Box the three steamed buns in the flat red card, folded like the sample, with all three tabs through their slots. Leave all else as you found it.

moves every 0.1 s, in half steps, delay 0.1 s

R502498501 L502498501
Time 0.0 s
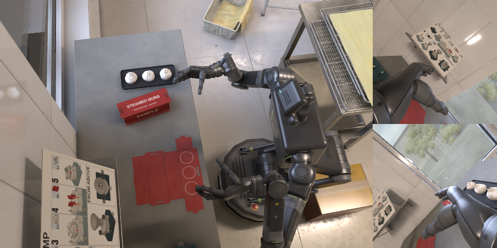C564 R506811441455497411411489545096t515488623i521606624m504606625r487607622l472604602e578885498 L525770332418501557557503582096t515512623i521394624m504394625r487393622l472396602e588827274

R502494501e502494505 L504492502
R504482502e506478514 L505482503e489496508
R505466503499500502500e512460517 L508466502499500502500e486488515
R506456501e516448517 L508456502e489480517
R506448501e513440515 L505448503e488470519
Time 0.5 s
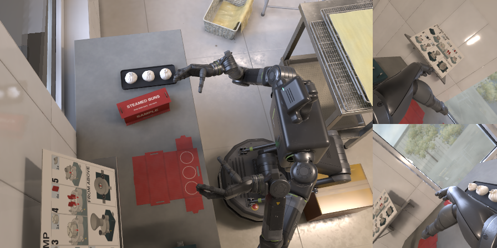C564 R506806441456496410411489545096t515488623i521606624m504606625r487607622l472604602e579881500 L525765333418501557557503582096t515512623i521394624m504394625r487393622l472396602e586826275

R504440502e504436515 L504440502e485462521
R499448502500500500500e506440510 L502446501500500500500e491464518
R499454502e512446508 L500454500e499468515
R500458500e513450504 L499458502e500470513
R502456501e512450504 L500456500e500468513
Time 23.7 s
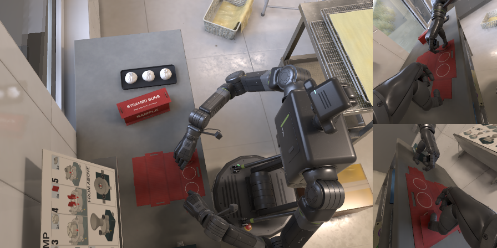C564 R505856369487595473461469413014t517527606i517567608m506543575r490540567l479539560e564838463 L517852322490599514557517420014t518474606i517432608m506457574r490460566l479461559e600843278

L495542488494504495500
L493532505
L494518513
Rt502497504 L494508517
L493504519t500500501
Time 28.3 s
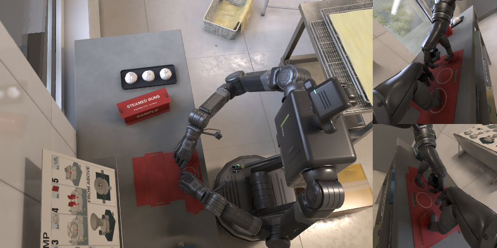C564 R505856368487595473461470413014t517526605i517567608m506543575r490540567l479539560e564838463 L509857349478595522568531434014t517473606i517432608m506457574r490460566l479461559e599851296

L520464447489510490500t500501500e481478457
L532468418483516485500t500499500e482468437
Rt501496501 L530484399487520487500e498466428
L522500393493522492500e517468430
L516516392496520496500e524470438
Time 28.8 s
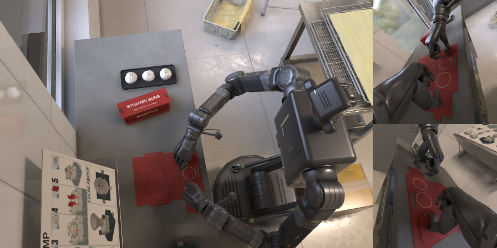C564 R505856368487595473461470413015t517525605i517567608m506543575r490540567l479539560e564838463 L516851331489598514562518423015t517474607i517432608m506457574r490460566l479461559e597846284

L511524407497518496500
Rt501497501 L503534448496512496500
L496538487493504496500
Rt502496501 L493532510495500497500
L493520514
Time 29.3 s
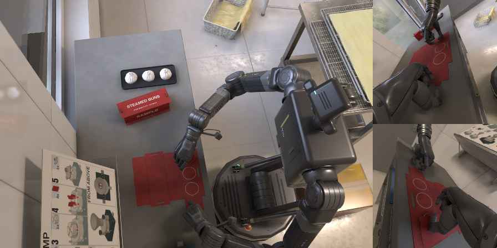C564 R505856368487595473461470413016t516524605i517567608m506543575r490540567l479539560e564838463 L517859316493599511554513417014t517474607i517432608m506457574r490460566l479461559e601841274

L494512517
R501514503 L495510520
Rt502495501 L494506517
L496500513
Rt502495501 L498490508
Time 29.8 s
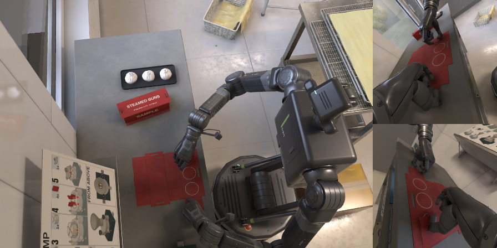C564 R505856368487595473461470413016t516524605i517567608m506543575r490540567l479539560e564838463 L516860318493599510554512417014t516474606i517432608m506457574r490460566l479461559e599842276

Rt503494501 L499482506t501499501
L498468508
L498460513
Rt503494501 L496456521t502497499
Rt504494501 L496458527
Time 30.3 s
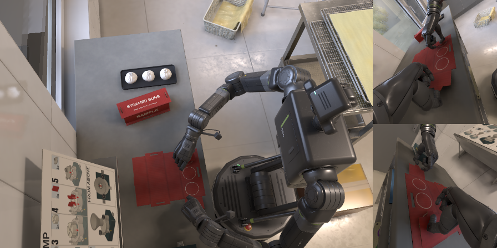C564 R505856368486595473461470413017t517523605i517567608m506543575r490540567l479539560e564838463 L516854320493599511554512417016t517475608i517432608m506457574r491460566l479461559e597841276

L494462535
L494468539
Rt504495501 L492476547504496502500t502496499e478508527
L490488551505492503500
Rt503495501 L488498555507490504500
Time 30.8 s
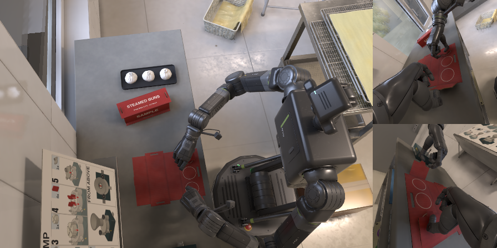C564 R505856368486595473461470413018t517522605i517567608m506543575r490540567l479539560e564838463 L514845328492599512555514418014t518474605i517432608m506457574r490460566l479461559e590840278

L488508556508488506500t500498501
L487520558510484507500t499501502
L487528558512482508500t498503503
L488530552513482511500t499503503
L492536543512482512500t499503503
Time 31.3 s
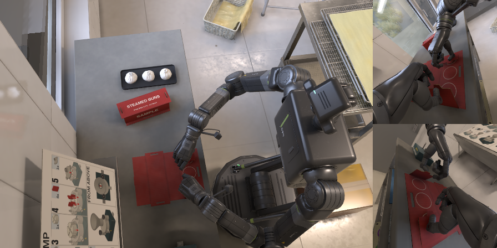C564 R505856368486595473461470413018t518522605i517567608m506543575r490540567l479539560e564838463 L510848343485597519564524427012t518471606i517432608m506457574r490460566l479461559e591845288

L494540530509486509500
L496538521504492504500t499502501
L497530510501496503500
L500522504t500501499
L500514500
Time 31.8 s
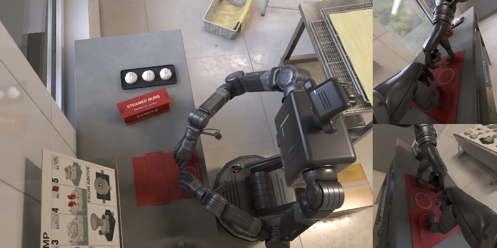C564 R505856368486595473461470413018t518523605i517567608m506543575r490540567l479539560e564838463 L509856349478595522568531434014t517474607i517432608m506457574r490460566l479461559e599851294

hold
L499512502
hold
hold
Lt501501502
hold
hold
hold
Lt502502502
hold
Lt502502503
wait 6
Lt502503503
hold
hold
hold
hold
hold
R503506499 L500504504e504504509
R503498499 L500496504
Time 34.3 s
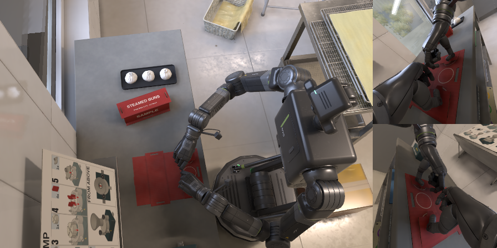C564 R505856368486595473461470413018t518522605i517567608m506543575r490540567l479539560e564838463 L509856349478595522568531434014t517473606i517432608m506457574r490460566l479461559e599851294

R501486503 L502484501500502500500
R500472509501496498500t502496501 L504472493498504499500
R500460518505492498500t499503500 L505460480496508496500t499500499
R498458526508488497500t497507500 L507458472493512492500t498498498
R495464533511486496500t497508500 L508464466491514491500
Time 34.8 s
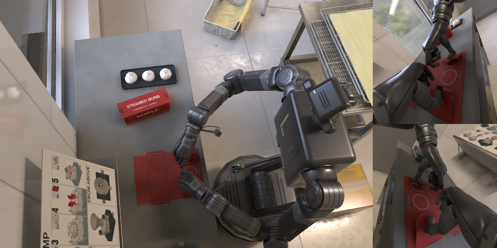C564 R505852370488596474463471412022t520518607i517567607m506543575r490540567l479539560e561835464 L509851347480596521567529431016t519476609i517432608m506457574r490460566l479461559e596849293

R494470539512486495500 L508472462490514493500
R495480542511486496500 L509482460492514494500t500499499
R495488538508488497500 L510490462494512495500
R497496523505492498500t500501500 L508494475496508496500
R500498509
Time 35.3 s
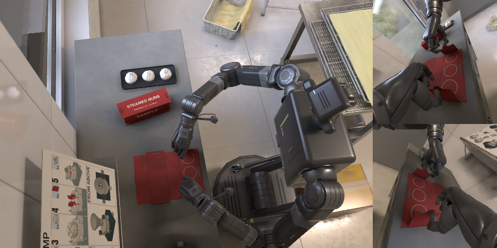C564 R504845380494598481473480406015t517525607i517567607m506543575r490540567l479539560e556828469 L512845338488598516559520422014t517474606i517432608m506457574r490460566l479461559e590843284

hold
hold
hold
hold
hold
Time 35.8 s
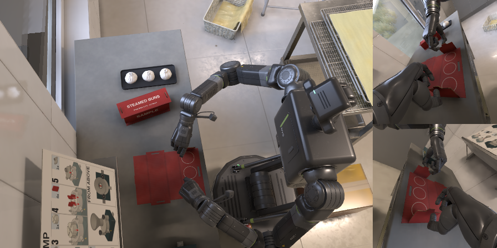C564 R504845381495598482474482405014t517526607i517567607m506543575r490540567l479539560e556827469 L512845337489598515558518421014t517474606i517432608m506457574r490460566l479461559e590842283

L502500501
hold
L502500501
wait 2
R506502514500498500500 L509504487500506500500
R509508527503494499500 L518510473500512500500
R510510534503492499500 L520512463498512499500
R510508534500494500500 L519508462498510499500e520498483
R505504536500496500500 L513504464e516498486
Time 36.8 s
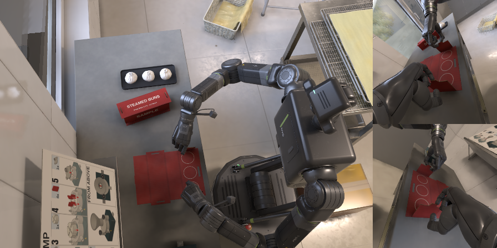C564 R505847385496598483478483404014t517526607i517567607m506543575r490540567l479539560e558826473 L515847332490598515554518417014t517474606i517432608m506457574r490460566l479461559e593842280

R500502536 L510500467
R496498530 L505488480502500501500
R498494521 L504472496504498502500
R501482512497502501500 L504456500507496504500
R504470502495502502500 L508448497510494507500
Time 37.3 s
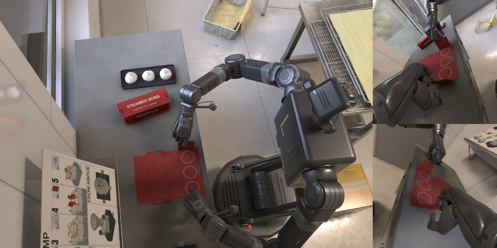C564 R505847393496598483479483404014t517526607i517567608m506543575r490540567l479539560e561825478 L517846326490598516552519417014t517474606i517432608m506457574r490460566l479461559e595841277

R506458501492504503500 L508462497
R507452504490506502500 L505484498504498502500
R506468505493504501500
R504486502
L500500500
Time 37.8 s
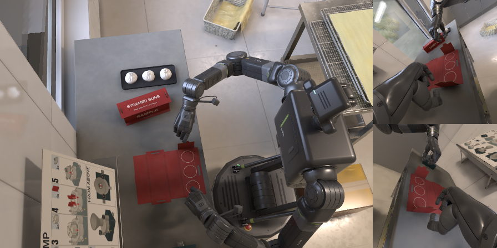C564 R506838394494597477476476406014t517526607i517567608m506543575r490540567l479539560e562823481 L518838326486597521554525419014t517474606i517432608m506457574r490460566l479461559e596840276

hold
hold
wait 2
Rt500497504i499504506m500500504
Rt501488513i500516515m499502520
Rt500474517i502529517m498523542
